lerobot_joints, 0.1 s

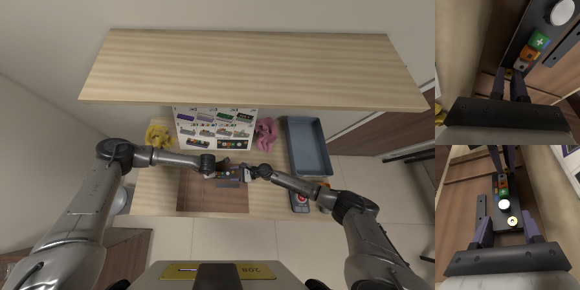R joints 27 41 -79 89 -59 27 -96, 355 -88 33, 3 87 -50, 100 -4 0, 52. L joints 60 19 -113 97 -125 64 14, 367 45 48, 0 0 -100, -98 -22 0, 14. Torso joints 490. Base. Head 0 69. Camera 216 0 833, 36 0 -93, 0 -100 0
{"right_j1.pos": 27.2, "right_j2.pos": 40.7, "right_j3.pos": -78.6, "right_j4.pos": 88.9, "right_j5.pos": -58.9, "right_j6.pos": 26.9, "right_j7.pos": -96.4, "right_grip.pos": 55, "left_j1.pos": 60.5, "left_j2.pos": 19.3, "left_j3.pos": -113.1, "left_j4.pos": 96.8, "left_j5.pos": -125.2, "left_j6.pos": 64.4, "left_j7.pos": 14.4, "left_grip.pos": 15, "t1.pos": 489.5, "forward.pos": 0.0, "left.pos": 0.0, "turn_left.pos": 0.0, "pan.pos": -0.1, "tilt.pos": 68.8}

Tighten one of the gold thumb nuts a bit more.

{"right_j1.pos": 27.4, "right_j2.pos": 40.8, "right_j3.pos": -78.7, "right_j4.pos": 89.0, "right_j5.pos": -59.0, "right_j6.pos": 26.8, "right_j7.pos": -96.2, "right_grip.pos": 45, "left_j1.pos": 61.0, "left_j2.pos": 19.1, "left_j3.pos": -113.7, "left_j4.pos": 96.6, "left_j5.pos": -124.8, "left_j6.pos": 63.9, "left_j7.pos": 11.8, "left_grip.pos": 0, "t1.pos": 489.6, "forward.pos": 0.0, "left.pos": 0.1, "turn_left.pos": 0.0, "pan.pos": -0.2, "tilt.pos": 68.8}
